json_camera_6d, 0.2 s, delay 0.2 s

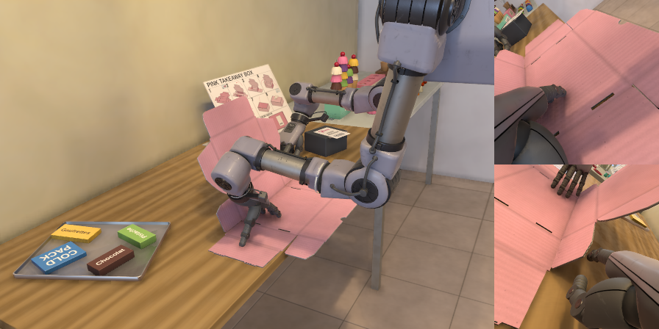R 160 -7 1565, 6 92 38, -69 32 -65, 0, tips 33 78 95, 30 140 100, 5 40 63, -11 37 59, -27 36 54. L 28 180 1179, 0 95 30, -50 26 -82, 96, tips 11 25 117, 30 -140 101, 5 -152 103, -20 -142 101, -44 -120 88. Base. Camera 1387, -6 -93 -37
{"right": {"position": [0.160, -0.007, 1.565], "rotation": [0.724, 0.220, -0.654, -0.687, 0.317, -0.654], "gripper": 0.000, "thumb": [0.033, 0.078, 0.095], "index": [0.030, 0.140, 0.100], "middle": [0.005, 0.040, 0.063], "ring": [-0.011, 0.037, 0.059], "little": [-0.027, 0.036, 0.054]}, "left": {"position": [0.028, 0.180, 1.179], "rotation": [0.863, 0.152, -0.481, -0.504, 0.262, -0.823], "gripper": 0.096, "thumb": [0.011, 0.025, 0.117], "index": [0.030, -0.140, 0.101], "middle": [0.005, -0.152, 0.103], "ring": [-0.020, -0.142, 0.101], "little": [-0.044, -0.120, 0.088]}, "base": [0.000, 0.000, 0.000]}

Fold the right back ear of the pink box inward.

{"right": {"position": [0.184, 0.001, 1.556], "rotation": [0.753, 0.204, -0.626, -0.656, 0.320, -0.684], "gripper": 0.000, "thumb": [0.033, 0.078, 0.094], "index": [0.030, 0.140, 0.100], "middle": [0.005, 0.040, 0.063], "ring": [-0.011, 0.037, 0.059], "little": [-0.027, 0.036, 0.054]}, "left": {"position": [0.063, 0.193, 1.158], "rotation": [0.856, 0.141, -0.498, -0.518, 0.246, -0.819], "gripper": 0.096, "thumb": [0.012, 0.027, 0.116], "index": [0.030, -0.141, 0.100], "middle": [0.005, -0.144, 0.112], "ring": [-0.020, -0.142, 0.101], "little": [-0.044, -0.121, 0.087]}, "base": [0.000, 0.000, 0.000]}
